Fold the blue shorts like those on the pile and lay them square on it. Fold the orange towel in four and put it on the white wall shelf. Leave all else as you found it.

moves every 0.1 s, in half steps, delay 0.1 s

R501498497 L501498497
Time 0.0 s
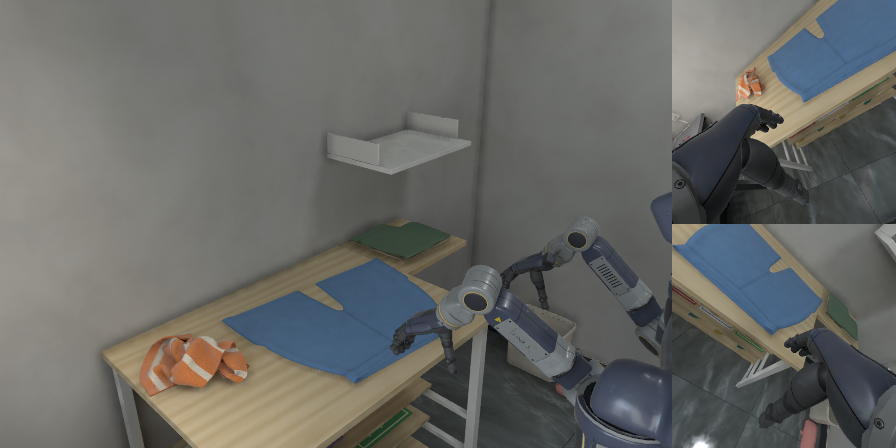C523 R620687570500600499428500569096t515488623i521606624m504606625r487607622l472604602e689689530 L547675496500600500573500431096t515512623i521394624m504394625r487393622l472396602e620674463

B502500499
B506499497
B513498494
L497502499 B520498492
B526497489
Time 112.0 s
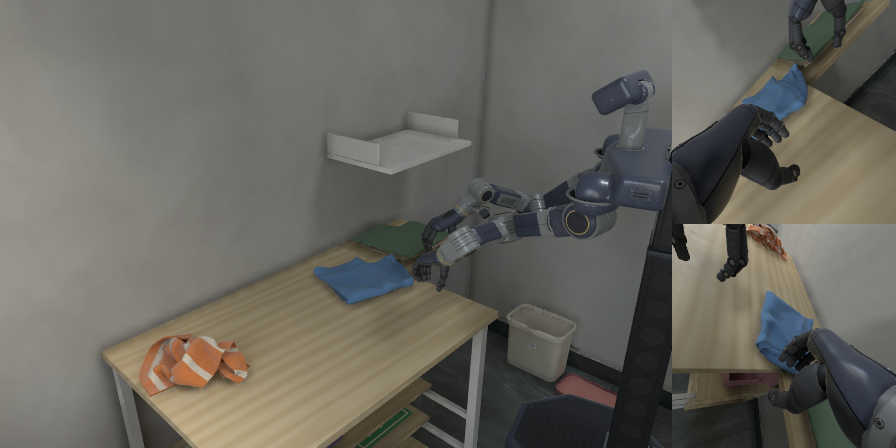C523 R585703677485599501404486477043t515518624i521575625m504575625r488576622l472578609e679688721 L572704624494599511548513413043t515482624i521424625m504424625r487424622l473422609e630673650

B500510496
B498522491
B495536486
B493546482
B492554479
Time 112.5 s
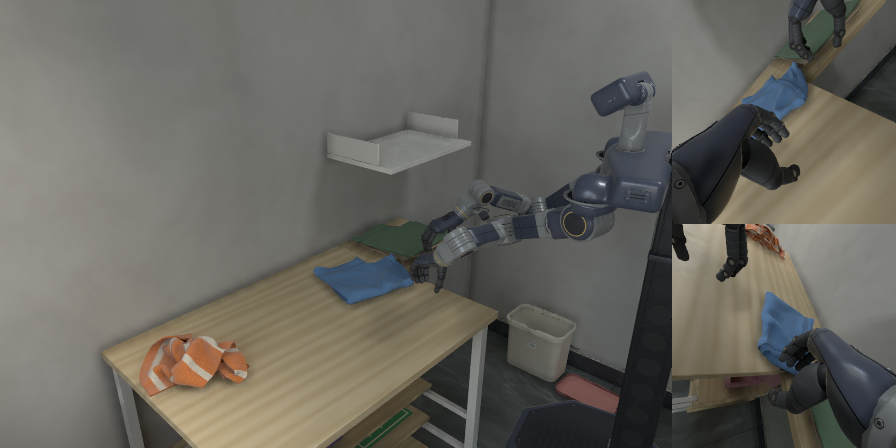C523 R582704672485599500403486481043t515518624i521575625m504575625r488576622l472578609e676688709 L567704619495599511545512412043t515482624i521424625m504424625r487424622l473422609e625673640

B492559476
B492561475
B492560476
B493557477
B494552479
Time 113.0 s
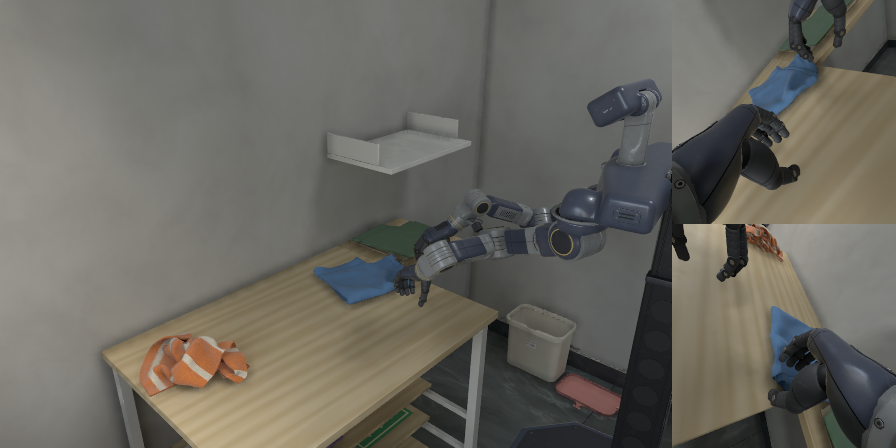C523 R572704653486599502402486489043t515518624i521575625m504575625r488576622l472578609e670688683 L552705602496599511537512408043t515482624i521424625m504424625r487424622l473422609e613673618

B494543483
B495532487
B497520492
B499508496
hold
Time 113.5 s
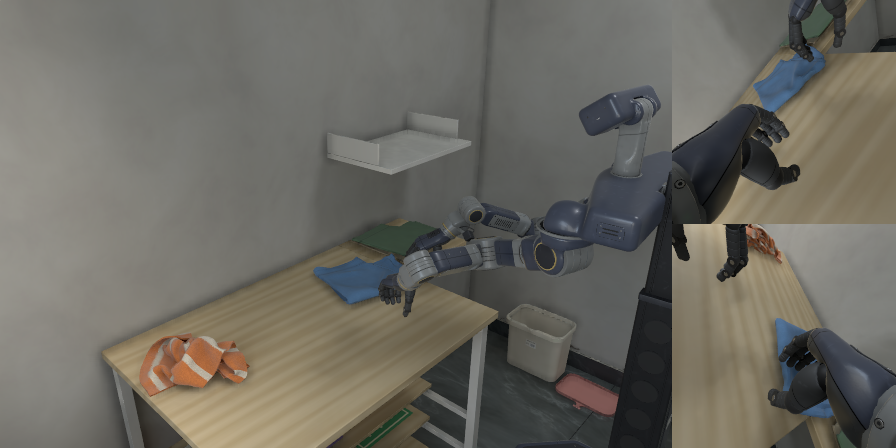C523 R566704643486599503401486495043t515518624i521575625m504575625r488576622l472578609e666688670 L543705593497599512532512406043t515482624i521424625m504424625r487424622l473422609e606673609

hold
hold
hold
hold
hold
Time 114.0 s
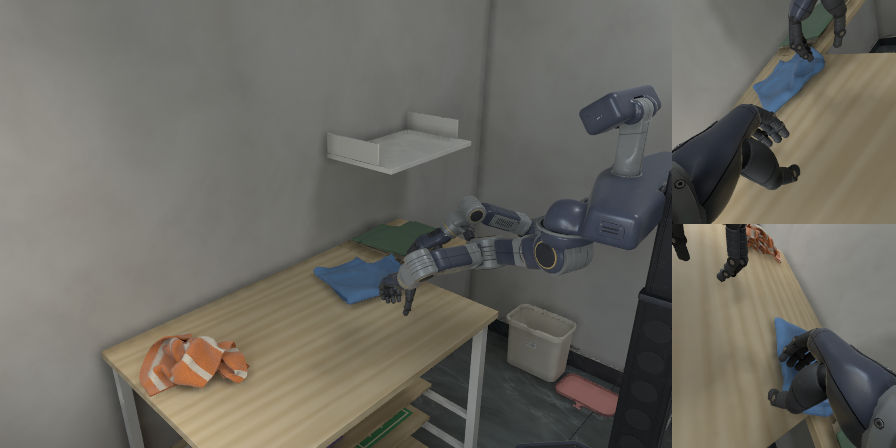C523 R566704644486599503401486495043t515518624i521575625m504575625r488576622l472578609e666688671 L544704594496599512532512406043t515482624i521424625m504424625r487424622l473422609e606673609

hold
hold
R502498506500508500500 L496498519
R500498512498516501500 L488498539
R498500516498522501500 L481500555501502502500
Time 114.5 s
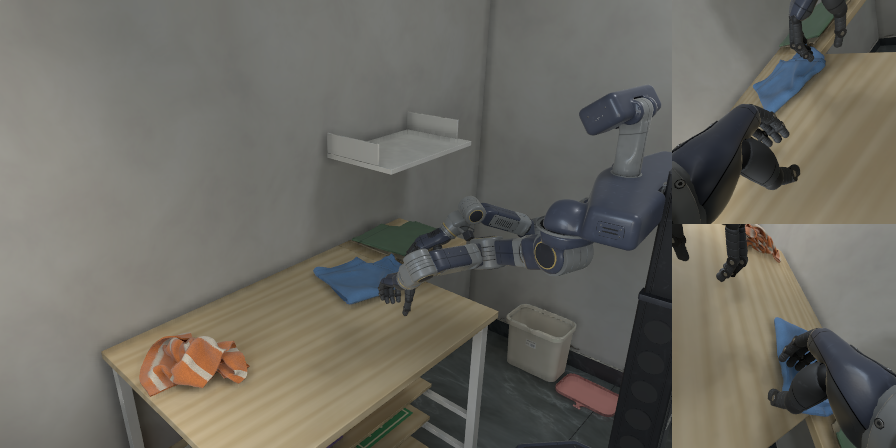C523 R566704645486599503401486499043t515518624i521575625m504575625r488576622l472578609e666688670 L543704596496599512532512406043t515482624i521424625m504424625r487424622l473422609e607672610

R497502521498524501500 L478500562501502502500
R494502523498528501500 L475500567501502502500e509484511
R492504524497530499500 L470502570501502502500e504482509
R490504525497532499500 L466502572503502501500e499484506
R488504529498532501500 L465502574501502502500e492486503
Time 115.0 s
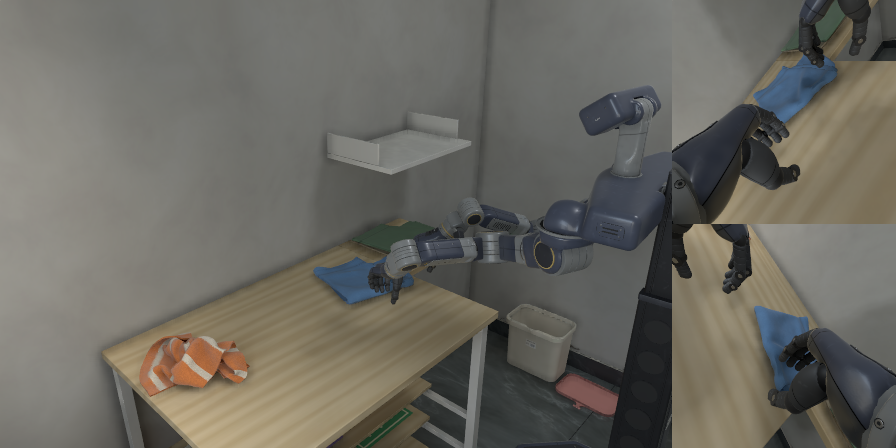C523 R564705651487599504404486524043t515518624i521575625m504575625r488576622l472578609e664688668 L535705615496599512530513406043t515482624i521424625m504424625r487424622l473422609e609669612

R488508529498532501500 L462504573501502502500e486488500
R485510529500534500500 L460506570501502502500e479490497
R483512528500532500500 L457510566501502502500e472490494
R483518525500530500500 L460516562501502502500e470494491
R483520525501528502500 L461520557e466494489
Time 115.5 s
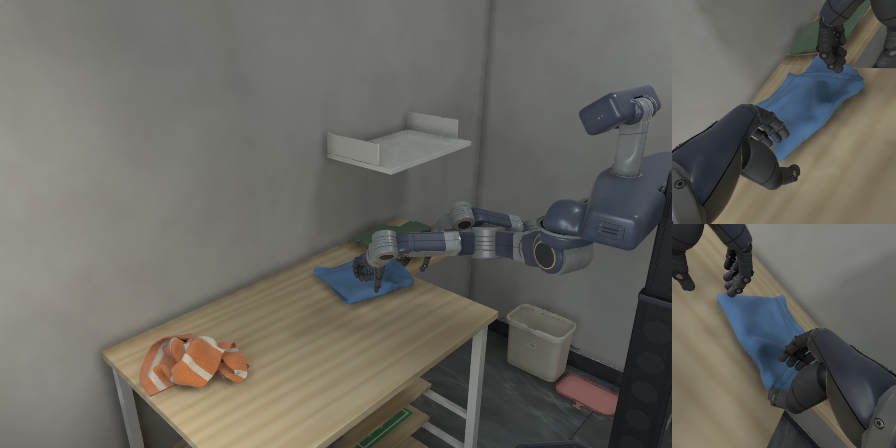C523 R560708659488599507416487552043t515518624i521575625m504575625r488576622l472578609e658687665 L524708634497599513528513405043t515482624i521424625m504424625r487424622l473422609e604666611

R483522525501526502500 L464524550e465496487
R484520523500524500500 L469522540501502502500e466498484
R487518516500518500500 L475518531e468498485
R494510509500510500500 L485510517
hold
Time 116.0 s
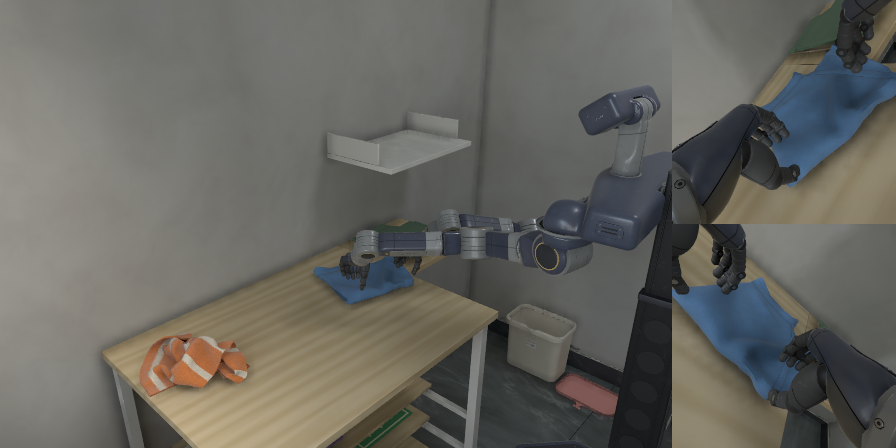C523 R555714665490599509429487569043t515518624i521575625m504575625r488576622l472578609e654685662 L515713646497599513526513404043t515482624i521424625m504424625r487424622l473422609e596665608

hold
hold
hold
hold
R499504498 L500504493
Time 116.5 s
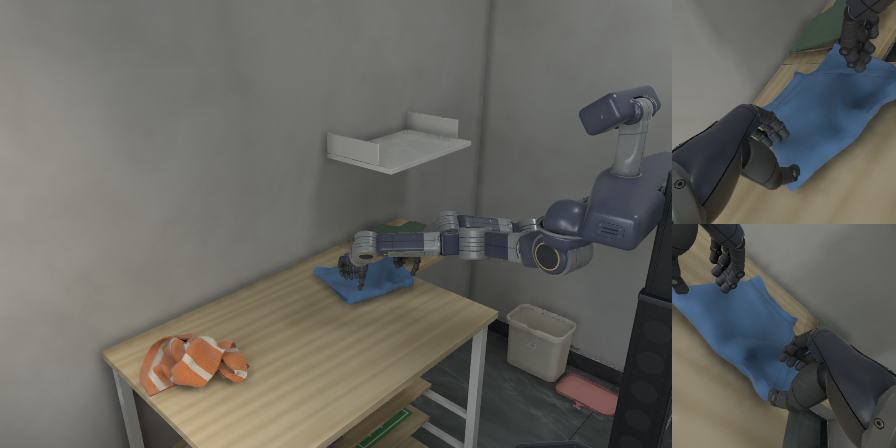C523 R555714666490599509429487569043t515518624i521575625m504575625r488576622l472578609e654685662 L515714646496599513527514405043t515482624i521424625m504424625r487424622l473422609e596665608

R499510498 L497508488
R498516497500502500500 L497512485500498500500
R498518497 L497516485
R498520497499502498500 L497518485497498499500
R499522498 L497520488
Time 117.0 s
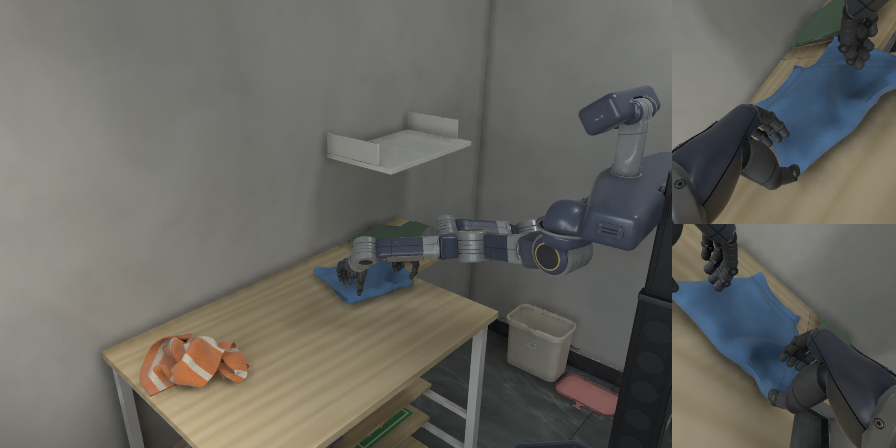C523 R554718665491599509430487570043t515518624i521575625m504575625r488576622l472578609e653686660 L513718643496599512528513405043t515482624i521424625m504424625r487424622l473422609e595667606

R502522499 L500520493
R503522501 L502522499
R503520501 L503522501
R502518499 L502520499
R502516499 L502518499
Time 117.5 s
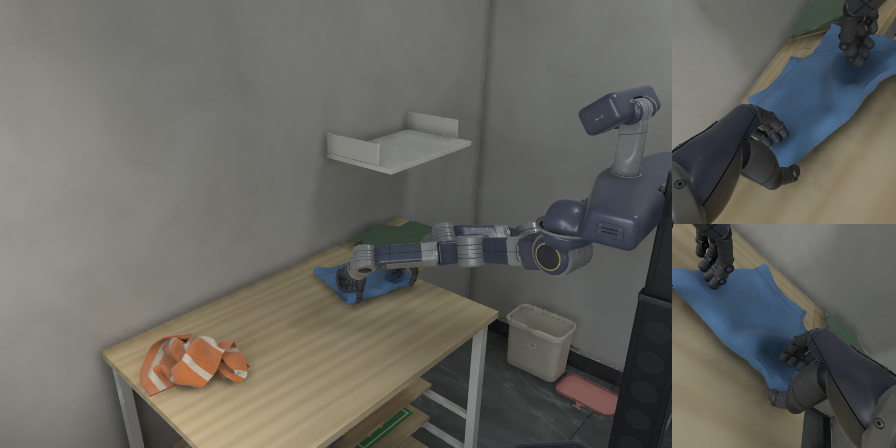C523 R554724665491599509430487570043t515518624i521575625m504575625r488576622l472578609e654688659 L513724642497599512528512405043t515482624i521424625m504424625r487424622l473422609e595670605

R502514499 L502516499
hold
Rm500500501
L502502499m499500500
hold
Rt500502500i500499500m500498500r500498500l500498500 Lt500498500i500501501m499501501r500502500l500502500
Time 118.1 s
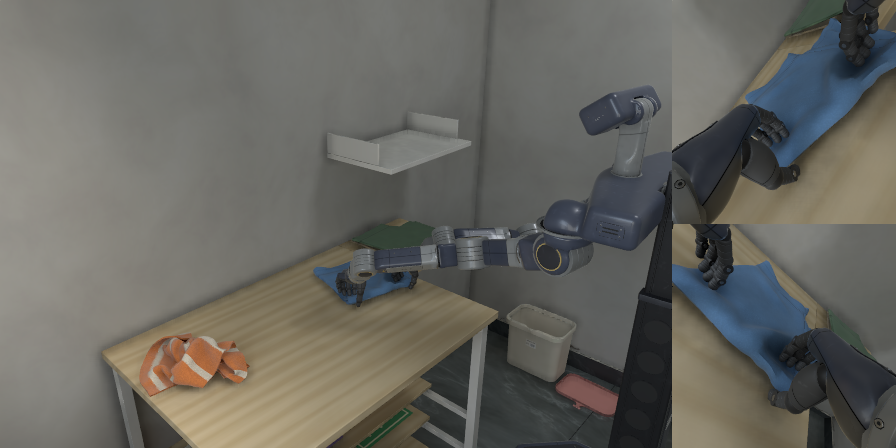C523 R554726665491599509430487570042t515518624i521576625m504575625r488576622l472578609e654688659 L513726642496599512528513405042t515482624i521425625m504425625r487424622l473422609e594671604

Rt500505500i500496500m500495500r500495500l500495500 L503502501t500495500i500504500m500504500r500505500l500505500
R501502502t500505500m500495500r500495500l500495500 L501502502i500505500m500505500
R499502503t500505500i500496500m500495500r500494500l500495500 L499502503t500495500i500506500m500505500r500505500l500505500
R499500506t500505500i500496500m500494500r500494500l500495500 L499502503t500496500m500505500r500505500l500505500
Ri500496500r500494500l500495500 L499502503t500496500i500505500m500505500r500505500l500505500
R501502504t500505500i500496500m500494500r500494500l500495500 L499502503t500495500i500506500m500505500r500505500l500505500
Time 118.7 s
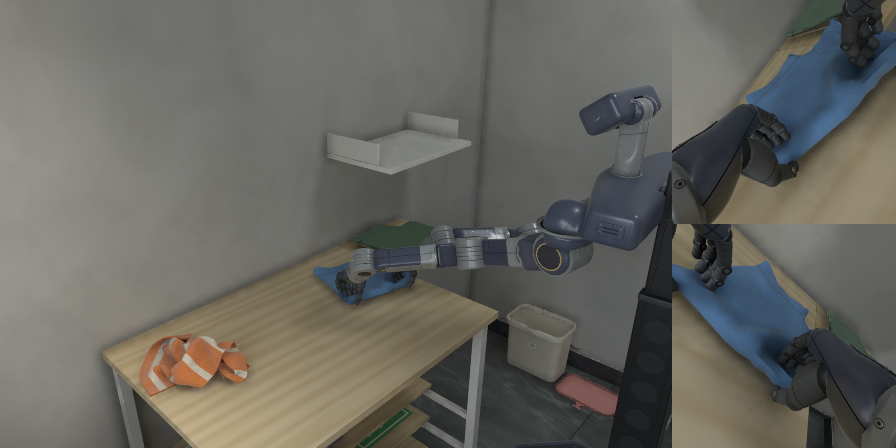C523 R553726666491599509430487570030t515525625i521570625m504569626r488567622l472569609e654688659 L513726643496599513528513405030t515476625i521430626m504431625r487432622l473430609e594670604

R499502506t500505500i500496501m500494500r500494500l500495500 L498502501t500495500i500506500m500505500r500505500l500505500
R498502504t500505500i500496501m500494500r500494500l500495500 L498504501t500494500i500506500m500505500r500505500l500505500
R499502503t500505500i500495500m500494500r500494500l500495500 L498504501t500493500i500507500m500505500r500505500l500505500
R501504504t500505499i500493499m500493499r500494500l500495500 L497504502t500493499i500508499m500506499r500505500l500505500
R499504506t500506499i500493499m500493499r500494500l500495500 L498504504t500491499i500508499m500506500r500505500l500505500
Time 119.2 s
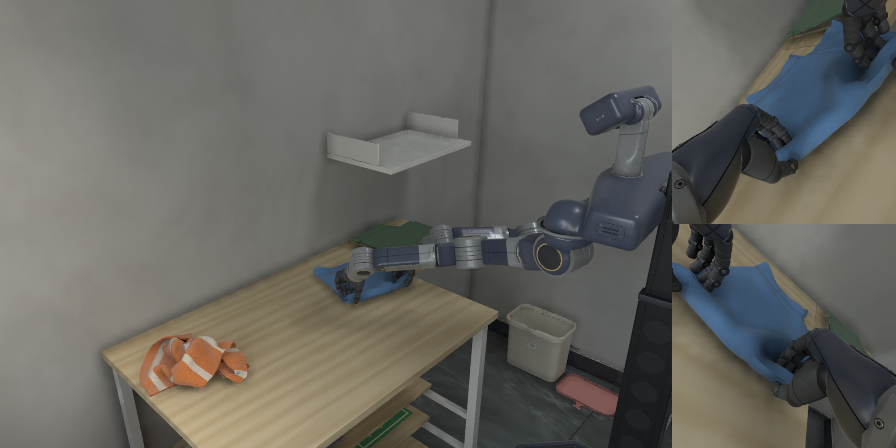C523 R553726667491599509430487570018t515530625i521564626m504563626r488558622l472562609e653687659 L512725645496599513528513405022t515473626i521437626m504436626r487440622l473438609e593670604

R499504506t500506500i500494500m500496499r500494500l501495500 Lt500496499i500509499m500506500r500505500l500505500
R499504506i500495500m500499499r500494499l501495500 L498506501i500502499m500505500r500505500l500505500
R499504506t500506500i500494500r500494499l500495500 L499506503m500506499r500505500l500505500
R499504506t500502499i500493500r500494499l500495500 L498506504m500507499r500505500l500505500
R499504506i500493499l500495500 Lt500491498i500503499m500502499r500501500l500501500
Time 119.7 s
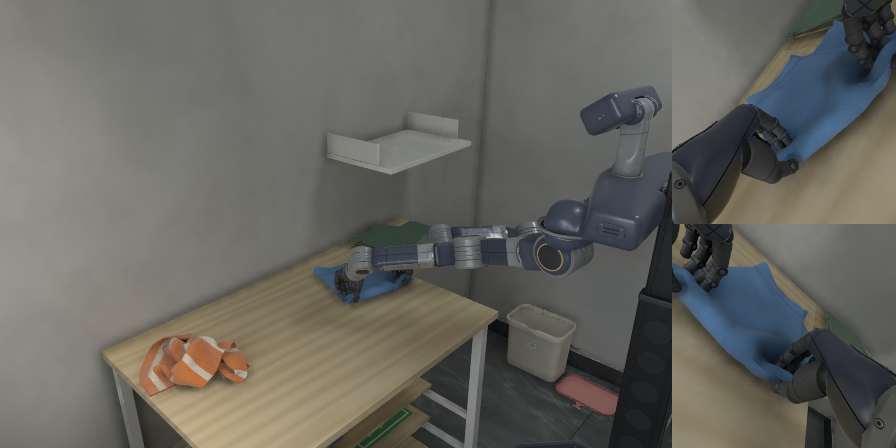C523 R552726668491599509430487570013t515531626i521558626m504560625r487550622l472554609e653686659 L511725646496599512528513405019t515474626i521440625m504441626r487447622l472445609e592669603

Ri500491499l500495500 L498506501t502475492i499511497m500505497
R502506503t501508498r500500499l500497500 Lt504460483i499518493m500508495
Rt502525492i499488495m500496498r500502500l500502500 Lt505455478i498521491m500511495
Rt504539484i498481491m500492497 Lt505463481
Rt506545477i498477488m500490496 Lm501510496r500501500l500501500
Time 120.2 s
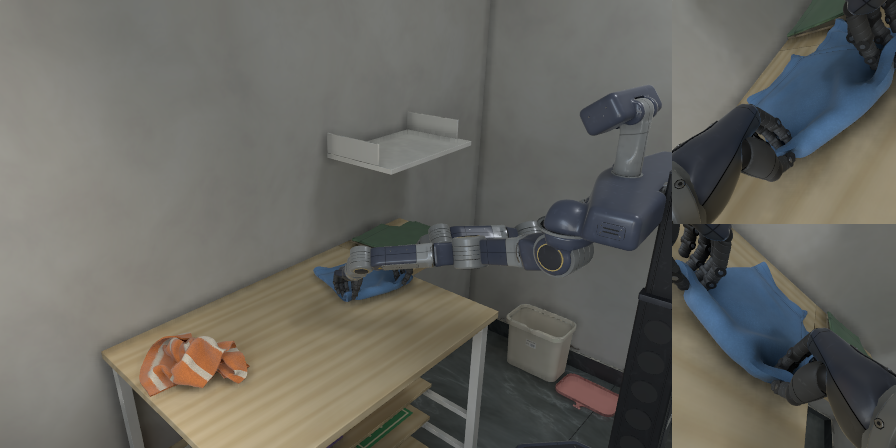C523 R551726669491599509430487570007t515534624i521554626m504558624r487551622l472552609e653686659 L510725646496599512528513405004t518463623i529446624m503443624r487446622l472445609e592669603

Rt506541478 Lt503464480i491517492m501511495r500503500l500502500
Ri498474487m501491496l500499500 Lt503463480
Rt506540478r500497499 Lm501512495
Rt506541478i498473487 Lt503463480i490518492r501503499l500501500
hold
Rm500490496l500499500 Lt503463480i491519492m501512495l500501500
R502500503i497472487 L504502499t504463480i492521491m501513495r500503499
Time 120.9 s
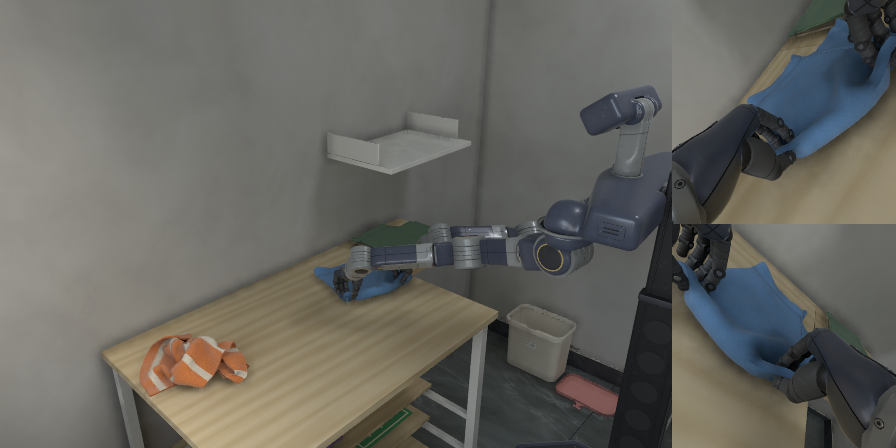C523 R551725669491599509430487570005t515537624i522555627m504557624r487551622l472552609e653686659 L511725646496599512528513405003t517462623i527445625m504443625r488448622l472447609e592669603

R502488503r501497499 L503488501i494522490l500501500e501488504
R502472503t506541477 L501474502t505465480i500525488m501513494e500482507
R503456501i497471486l501499500 L503458501t505465480i500526488m501513494r500503499l500501500e504480509
R503446498m501490495 L505446497
R504440495e489476512 L506440494
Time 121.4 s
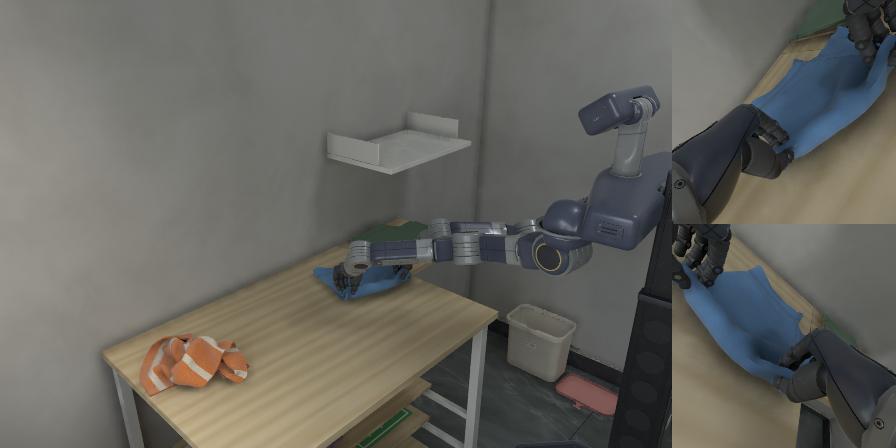C523 R551719669491599509430488570005t515537624i521556627m503557624r487550622l472551609e652684661 L511719646497599512528512405001t516460623i521442626m503444626r487450622l472449609e593665606

R506440494e489474512 L506440494l500501500
R507444493 L507444493t504464480m502513494
R507450493 L506450491
R507456493 L506456491
R507468493 L504466492i498527488m502514493
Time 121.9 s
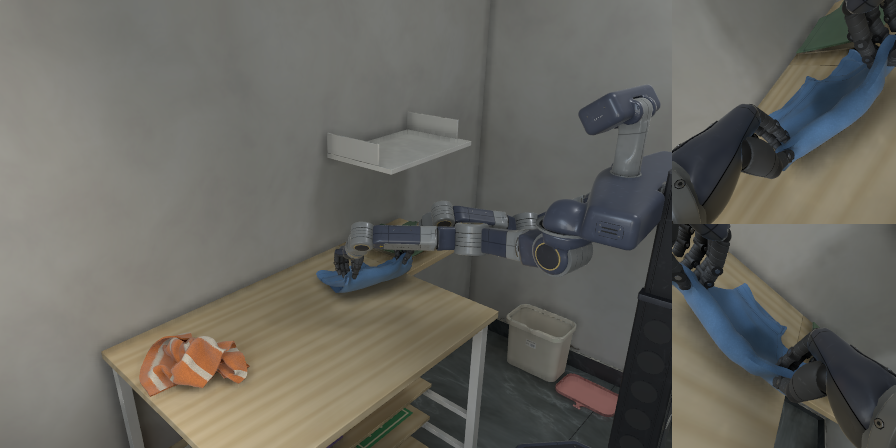C523 R553704668491599509430487570005t515537624i522555627m504557624r487551622l473550609e650679663 L512704645496599512528513405001t516459623i521442626m503444626r487450622l472450609e594660608

R505484497 L504482495r501503500l501501500
R502494499
R502498499 Lt505463479i498527487m503514493
hold
Lr500502499
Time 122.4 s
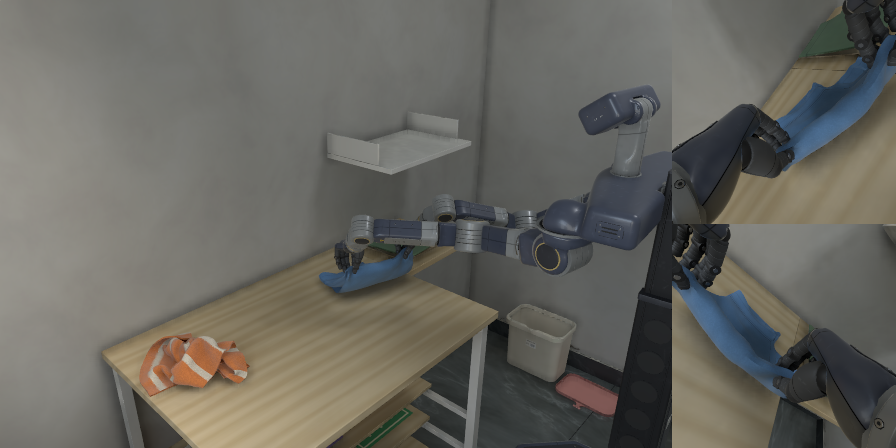C523 R553701667491599509430488570005t515537624i522555627m504557624r487551622l473550609e649678663 L512701644497599512528512405001t517460623i522442627m504444626r487451623l473451609e594659608

hold
R504496499 L503494498500498500500
R504484499500498500500 L505482497500496500500
R506472498501496502500 L508470495501496502500
R508464497501496502500 L512460492504494502500
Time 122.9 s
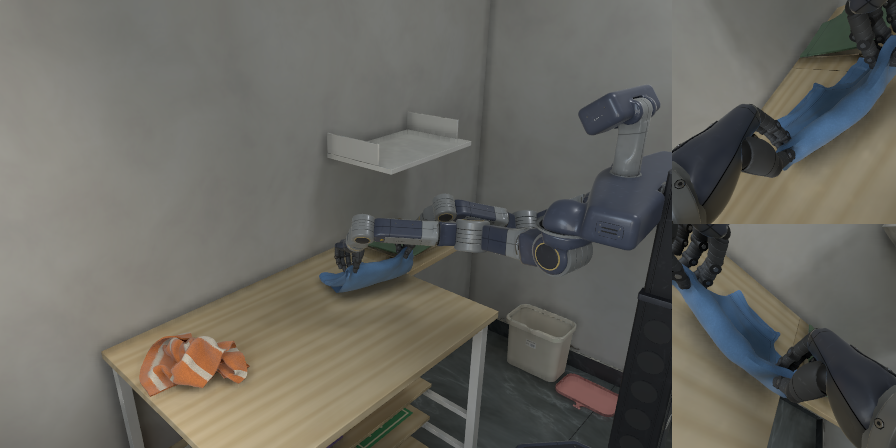C523 R553699667491599509429487570005t515537624i522555627m504557624r487551622l473550609e649678663 L512699643496599512530513405001t518460623i523442627m506444626r487451623l473451609e595659609

R509460496501494502500 L512456490504494502500e512482511
R509454496502492503500 L514452488503494501500e515478512
R509450499502492503500 L515448486503492501500e515478512
R511448498504492502500 L516446485503492501500
R511448498504492502500 L518446483504490502500
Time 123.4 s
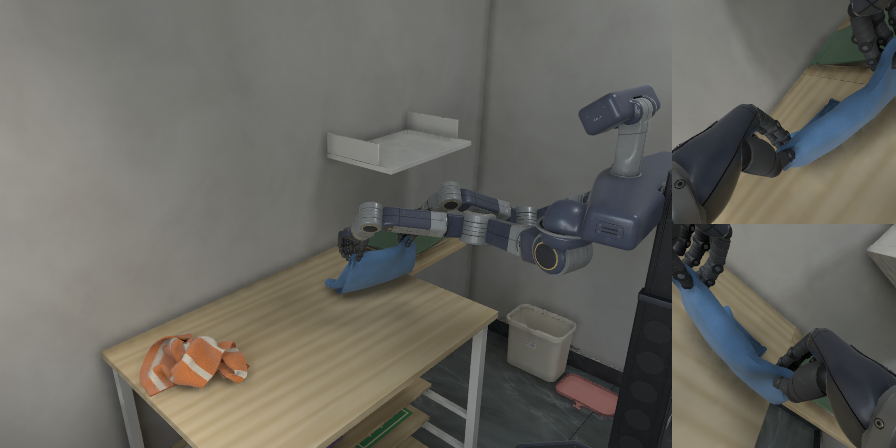C523 R555688666488599510425484565005t515537624i522555627m504557624r487551622l473550609e649675666 L515687641494599515536516408001t518460623i523442627m506444626r487451623l473451609e600653613

R511448498502492503500e500480514 L522448483506488501500m499515492
R511448498503490505500e504480517 L524448482506486501500
R511448498503488505500 L524450482504488502500
R512452500502490503500 L523454480504488502500
R511454498502490503500 L523458480504488502500
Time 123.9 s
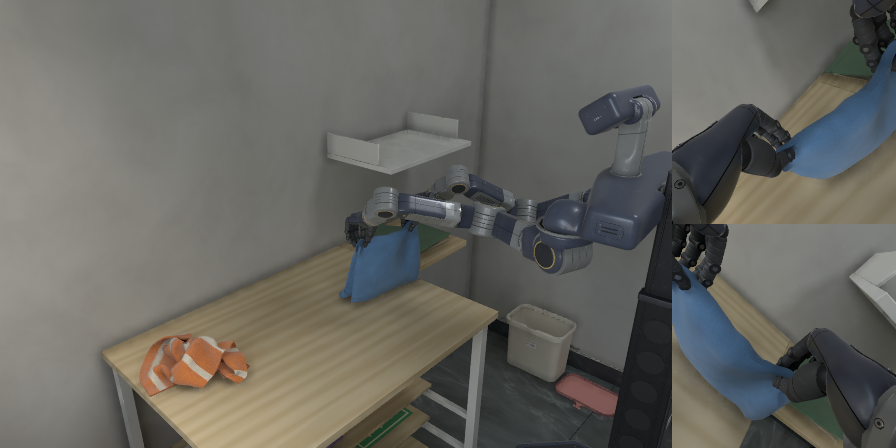C523 R557674666483598512420479557005t516537624i522556627m504557624r487550622l473550609e650670670 L521673636490598519545521413001t517459623i522442627m504444626r487451623l473451609e607650616

R509460499503490505500 L524462482504490502500
R509466499502492503500 L521468484504492502500
R507472500501494502500 L516476487501492502500
R504484499 L509486492500496500500
hold
